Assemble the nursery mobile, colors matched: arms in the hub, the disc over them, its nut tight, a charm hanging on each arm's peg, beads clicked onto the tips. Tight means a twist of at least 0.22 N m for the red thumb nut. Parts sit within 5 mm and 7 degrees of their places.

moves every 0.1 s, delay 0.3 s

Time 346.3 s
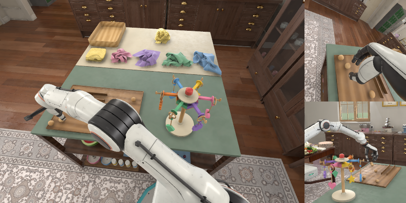C552 R370679373499600500430499572041t521535677i533598678m509598678r486557594l469556585e478578297

R501499499
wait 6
R492510502
R485520504
R486528503500499499500
R490525502
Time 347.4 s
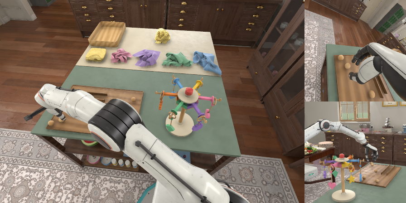C552 R370679372499600500430499572041t521535677i533598678m509598678r486557594l469556585e478578297

R495521500
R498517500
R500510500
hold
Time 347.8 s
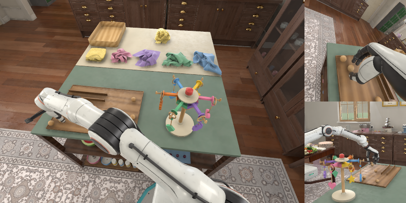C552 R365689374501600500430501571041t521535677i533598678m509598678r486557594l469556585e473591300

hold
hold
Rt500503500i500497500m500497500
Rt500509500i500491500m500492500
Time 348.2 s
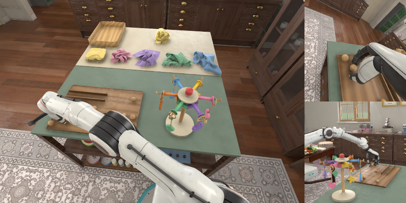C552 R364693374500600500430500571042t521535677i533598678m509598678r486557594l469556585e472595300

Rt500503500i500499500m500499500
Rt501509498i500496499m500496499r500500498l501500498
Rt502517496i499492498m499492497r500500496l501501496
Rt502522494i499488497m499488496r500500496
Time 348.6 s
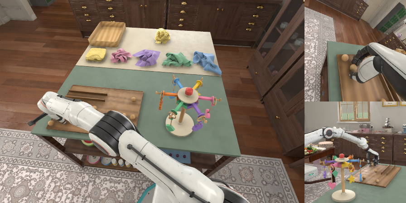C552 R364693374500600500430500571031t521540677i534592678m509593678r486557594l469556585e472594300

Rr500500496l501501496
Rt501517495i498488497m500493498r500500496l501501497
Rt501510497i498491498m500496499r500500496l501501497
Rm500497499r500501496l500501497
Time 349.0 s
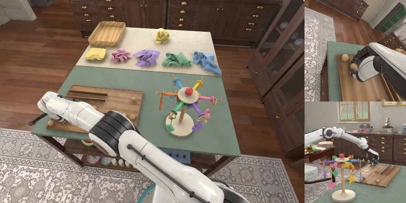C552 R364693374500600500430500571021t522547675i534591678m508588676r486557590l470556581e472594300

Rr500501496l500500497
Rr499501496l500501497
hold
R501500499t501511497r499501497l500501497
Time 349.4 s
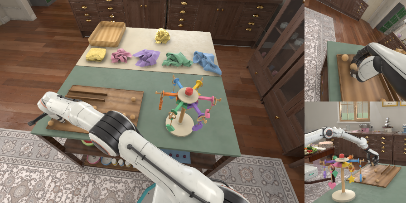C552 R364693374500600500430500571021t522547675i533591678m508588677r486558585l470558577e472594300

R501498499
R501493499r500502498
R501483499
R502473499
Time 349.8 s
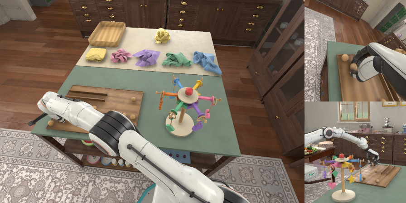C552 R364693374500600500430500571021t522547675i533591678m508588677r486559581l469559573e472594300

R509463501499499499500t501512497m500496499r500502500
R519458504498497497500t501511497m500497499
R532460507497495496500t501513496i499491497m500496498
R542467510496493495500t501515496i499489497m500495498
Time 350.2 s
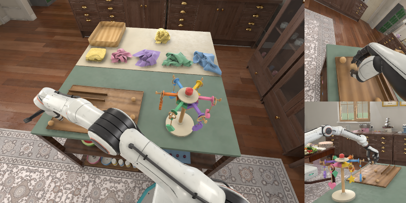C552 R364684374500600500429500571021t522547675i533591678m508588677r486560579l469559572e474590299

R548474512495492494500t501518495m500494498
R551477513495491493500i498489497
R552481512495491493500t502518494i498487496m500492497
R553482512495491494500
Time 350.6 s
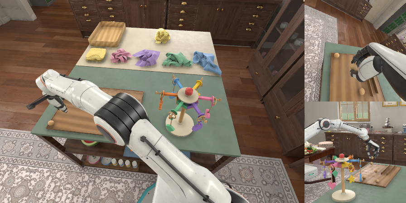C552 R379668378506600497424506565021t521547675i534590678m509588677r486562580l469559572e481576300

R554484513494491495500
R554484513494490495500
R554486513494490495500
R555486513494490496500
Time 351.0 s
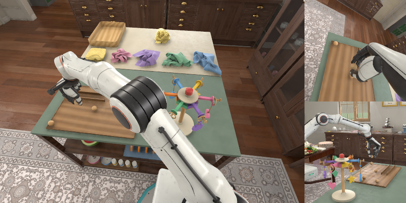C552 R402660383515599492417517553020t521548675i534590678m509588677r486562580l469559572e492565303

R556485512495490498500
R555485511495490499500
R554483510495491500500t503518494i497486496m500495498
R554482510496491501500
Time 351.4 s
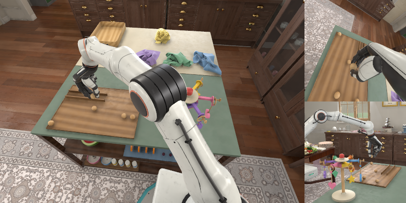C552 R425653388521597488411524539019t521548675i534590678m509586676r486562580l469559572e502559306

R555480509497491503500
R555480508497491504500
R554478507498491504500
R554478507499491504500
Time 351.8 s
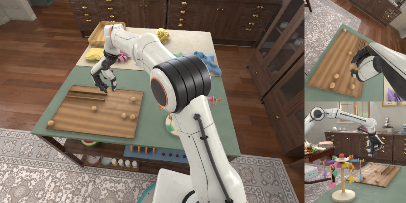C552 R448645392521597486406524525019t521548675i534591678m509586676r486562580l469559572e513554307

R555476507499492504500
R555477506500492504500t504518495m500495499
R555478505501492504500
R555478505501492504500
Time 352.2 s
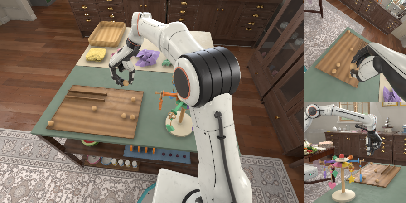C552 R471635395515598488402517512019t521548675i534591678m509586676r486562580l469559572e525549307

R555479506501492504500
R555481506502493504500t503516495i498487496m500497499
R557482505502493504500t503515496
R557484505502492504500t503514496i498488497m500498499
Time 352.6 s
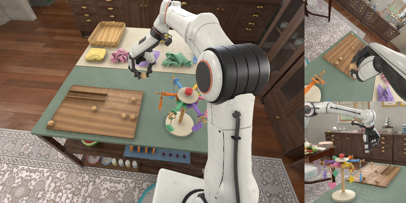C552 R493625398509599492400509500019t521548676i534591678m509586677r486562580l469559572e535546306

R553492505503493503500
R546500504502494502500t503513496
R532507502501496501500m500498499
R519511502501498500500t503512497i498489497m500499500
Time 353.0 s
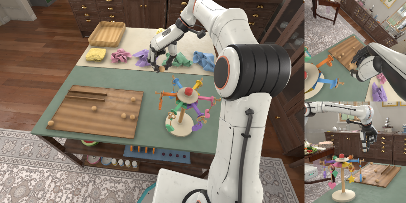C552 R517618400502600498401501490020t521548676i534591678m509586677r486562580l469559572e544546306

R508509500500499499500
R503504499
Rt503511497
hold
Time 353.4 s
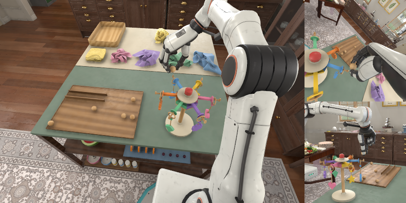C552 R528620401499600501401499485020t522547676i534591678m509586677r486562580l469559572e549548308

Rt503510497i498490497m500499500
hold
R501501498
Ri499490497
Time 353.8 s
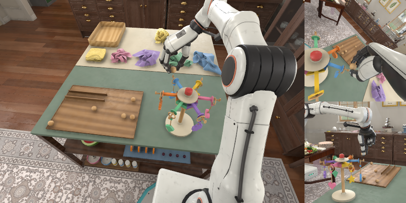C552 R528621401500600500401500484020t522547676i534591678m509586677r486562580l469559572e549548309

Rt502511497
R500500498
hold
hold
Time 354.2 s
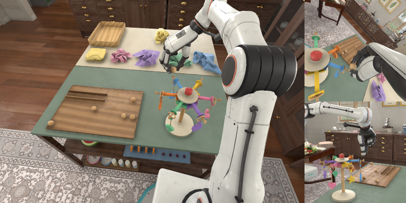C552 R528621401500600500401500484020t522547676i534591678m509586677r486562580l469559572e549548309

Rt503518494i498486496m500496498r499500500
Rt504523492i497484495m500494497
Rt504524492i497483495m500493497
Rt504524492i497482494m500493497
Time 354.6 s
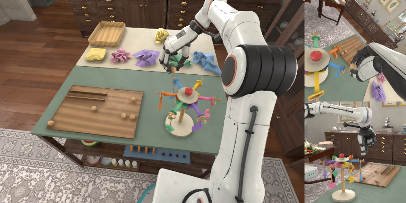C552 R528621401500600500401500484020t522547676i534590678m509586677r486562580l469559572e549548309

hold
hold
Rt503517495i498486496m499496499r500500499l500501499
Rt503516495m499497499l500501500
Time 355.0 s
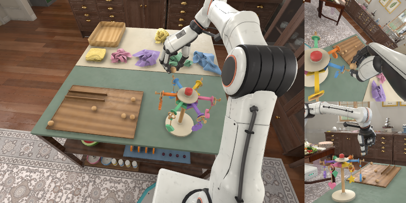C552 R528621401500600500401500484019t522548676i534590678m509586677r485561580l469559572e549548309

Rm500497499
hold
hold
R505508499
R509514500
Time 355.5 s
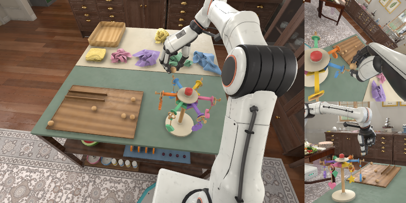C552 R528621401500600500401500484019t522548676i534590678m509586677r485561579l468560572e549548309

R506514501
R500508500
R498505499
R498503499
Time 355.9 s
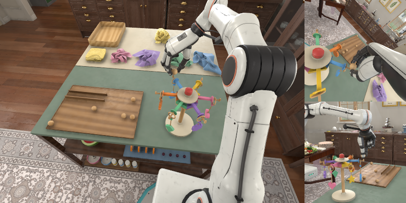C552 R530625402500600500401500484019t522548676i534590678m509586677r485561579l468560572e550549309

R499503499
R501504499
Rt504518495i497485496m500496499
Rt504520494i497484495m500495498
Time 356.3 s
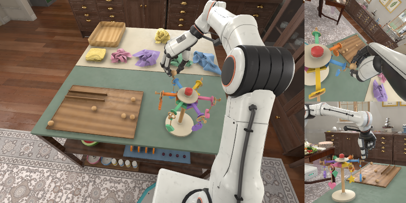C552 R530627402500600500401500484019t522547676i534590678m509586677r485561579l468560572e550549310

Rt504523492i497482494m500494497
Rt504523493m499494498
Rt504522493i497483495
Rt504523493
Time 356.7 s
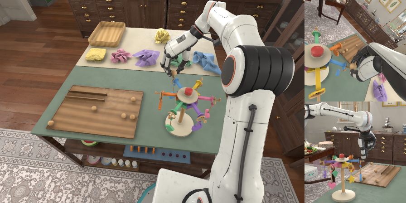C552 R530627402500600500401500484019t522548676i534590678m509585677r485561579l468560572e550550310

hold
Rt504521493m500496498
hold
Rt504520494i497484495m500496499
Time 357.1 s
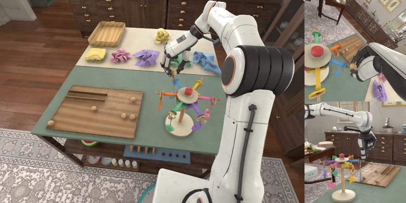C552 R530627402500600500401500484019t522548676i534590678m508585677r485561579l468560572e550550310

Rt504519494m500497499
R500502499
R500496499i498484495
R499490498
R498485498
R498486497
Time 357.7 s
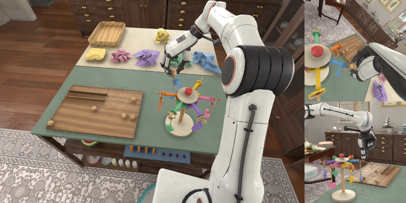C552 R530627402500600500401500484019t522548676i533591678m508585677r485561579l468560572e550550310

R499492497
Rt503518495
R500501499
hold
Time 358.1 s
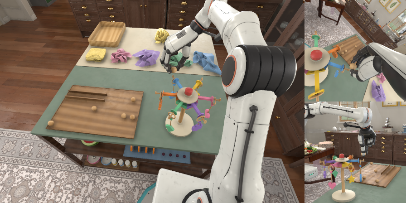C552 R529621402500600500401500484019t522548676i534591678m508585677r485561579l468560572e550549309

hold
Rt504517494i497485495m501498499
Rt503517495
hold
Rt503518494m500497499
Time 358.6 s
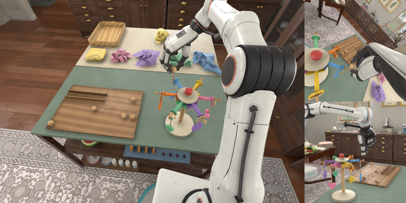C552 R529621402500600500401500484019t522547676i534590678m508585677r485561579l468560572e549549309

hold
hold
hold
Rt504519494i498484495m500496499
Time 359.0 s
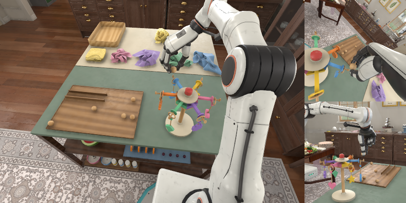C552 R529621402500600500401500484019t522547676i534590678m509586677r485561579l468560572e549549309

hold
Rt504520494
Rt503519494
hold
R501502499t503518495m500497499
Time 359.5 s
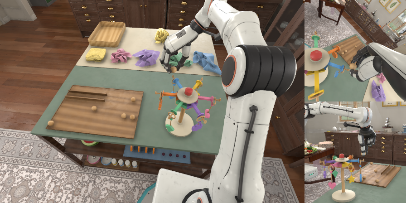C552 R529621402500600500401500484019t522548676i534590678m509586677r485561579l468560572e549549309

R504508499
R507514498500500501500
R505513499
R500508500t504517495i497485495m500498499
R498504500t504516495
R498504499
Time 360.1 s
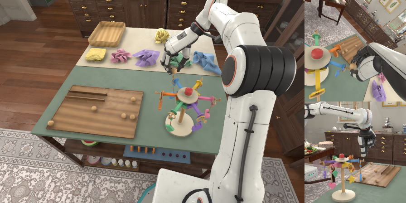C552 R530624402500600500401500484019t522547676i534590678m509586677r485561579l468560572e550549310

R500504499
R501504499
Rt504518494
hold
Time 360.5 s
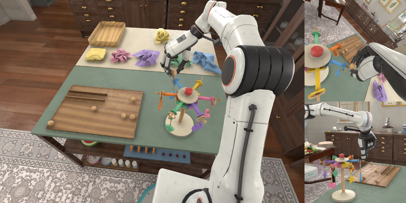C552 R530627402499600500401499484019t522547676i534590678m509585677r485561579l468560572e550550310

Rt504520494i497484495m500497499
Rt504521494
Rt504522493i497483495m500496499
Rt504521493
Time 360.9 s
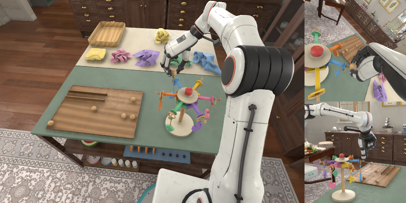C552 R530627402499600500401499484019t522547676i534590678m509585677r485561579l468560572e550550311

hold
Rt504520494m500497499
hold
Rt503519494i497484495
Rt503518494
R501502498m500498499
R501497498
R500492499t504519494m500497499
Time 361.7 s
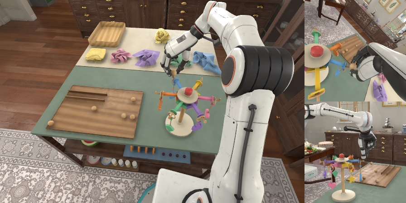C552 R530627402499600500401499484019t522547676i534590678m509585677r485561579l468560572e550550311

R500492499
hold
hold
hold
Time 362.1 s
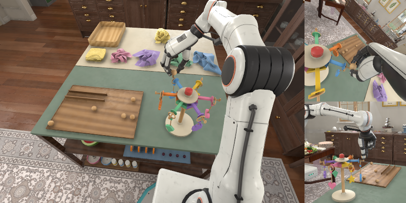C552 R530625402499600500401499484019t522547676i533590678m509586677r485561579l468560572e550550310

R502501498
R503503498
R502504499
R499505500
R498505500
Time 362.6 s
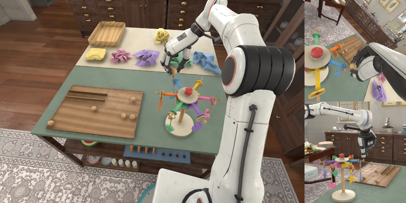C552 R530625402499600500401499484019t522547676i533590678m509585677r485561579l468560572e550549310

R498505500
R500504499
R501503498
hold
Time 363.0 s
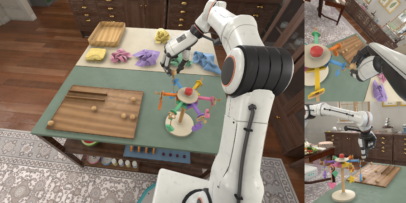C552 R529626402499600500401499484019t522547676i533590678m509585677r485561579l468560572e550550310

R501502499
hold
Rt502519494
R500500499
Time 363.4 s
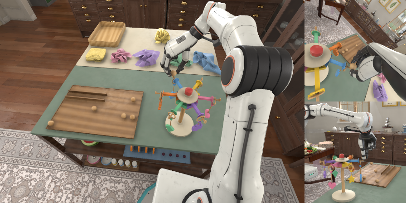C552 R529627402499600500401499484019t522547676i533591678m509585677r485561579l468560572e550550311

hold
hold
hold
Rt501510498i499492498m500499500
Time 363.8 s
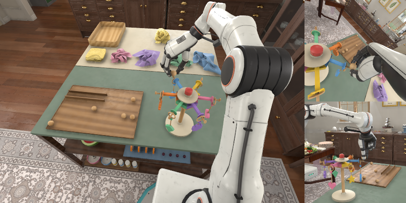C552 R529628402499600500401499484019t522547676i533590678m509585677r485561579l468560572e550550311

Rt501500500i500499500m500499500
Rt500499500i500501500m500501500
Rt500499500i500502500m500502500
R501501498t500499500i500502500m500503500
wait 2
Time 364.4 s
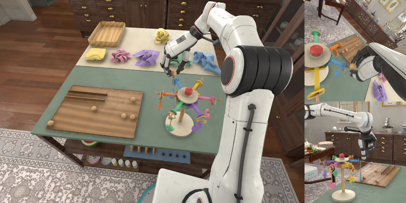C552 R529628402499600500401499484022t523546677i534591679m509586678r485561579l468560572e550550311

Ri500499500m500501500r500500501
R500499499t499498500i500498500m500502500r500499502l500499502
R500497499i500498499r500497509l501496505
R501497498
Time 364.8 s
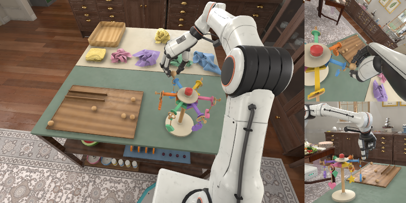C552 R530628402499600500401499484026t522544677i534594679m509589678r485561579l468560572e550550311

Rl502498504
R501500499l501500502
Rl501500502
hold
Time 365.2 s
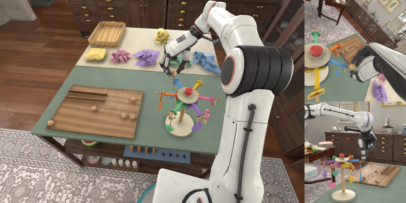C552 R529627402499600500401499484027t522543677i534592678m509590678r486559585l469557576e550550310

hold
Rt500505500i500496500m500495500r500499505l500500506
hold
Rt500501500i500501500m500495500
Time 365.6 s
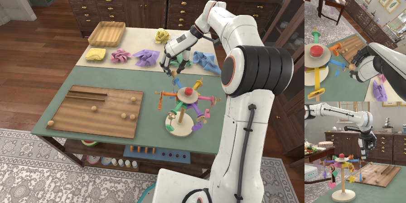C552 R530627402499600500401499484027t522543677i534592678m509591678r486558588l470556579e550550311

Rt501506498i499497499m500498499l501500500
Rt502520494i498489497m499493497r500500497l501500497
Rt503533488i497482495m499487494r500500496l501501496
Rt504535486i497480493m499486493r500500496l501501496
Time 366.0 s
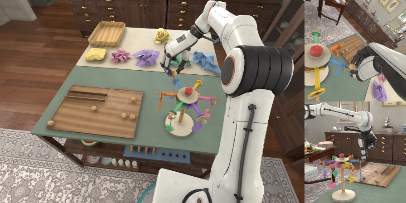C552 R530627402499600500401499484022t521545677i534591678m509586678r486557593l469556585e550550311

Rt504528490i497480493m500491496r500500496l501501496
Rt503520493i497481494m500497499r500501496
Rt502519494m500500501r500501496l500501497
Rt502518494i497482495m500501501r500501496l500501497
